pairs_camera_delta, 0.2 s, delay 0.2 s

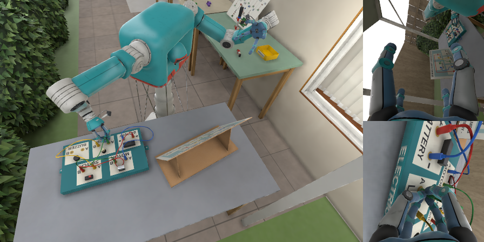R -395 96 944, 48 83 27, -16 39 -91, 1, tips 0 -2 120, 13 0 121, 0 13 121, -6 0 123. L 327 -402 871, -68 62 -40, -66 -27 70, 126, tips 0 73 123, 73 0 123, 0 -73 123, -73 0 123. Base. Camera 880, 3 -60 -80

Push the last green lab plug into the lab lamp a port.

R: position x=+0 y=+7 z=+8 rotation rx=+0.3 ry=-0.1 rz=+0.2 grip=-1 thumb thumb_x=+0 thumb_y=+20 thumb_z=-16 index index_x=-29 index_y=+1 index_z=-22 middle middle_x=-1 middle_y=-30 middle_z=-23 ring ring_x=+33 ring_y=+0 ring_z=-31 | L: position x=+0 y=+1 z=+0 | base forward=+0 left=+0 turn_left=+0.0
